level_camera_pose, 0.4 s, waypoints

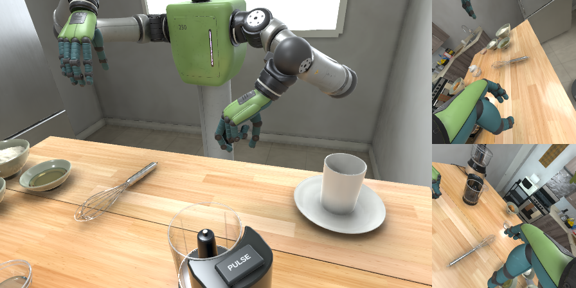R -301 171 662, 0 100 0, -2 0 -100, 96, tips 15 -12 123, 21 106 124, 4 106 125, -13 107 122, -28 104 102. L 34 331 555, 0 100 0, 100 0 7, 38, tips 15 -19 124, 24 -72 126, 6 -73 125, -10 -40 66, -21 -39 59. Camera 484, -3 51 86, 100 7 0
R425543415500600500498500400096t500500500i500500500m500500500r500500500l500500500 L509583389500600500600500507038t500500500i500500500m500500500r500500500l500500500

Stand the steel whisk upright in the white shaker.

L486588394499600499599500486022t500491499i500505499m500505499
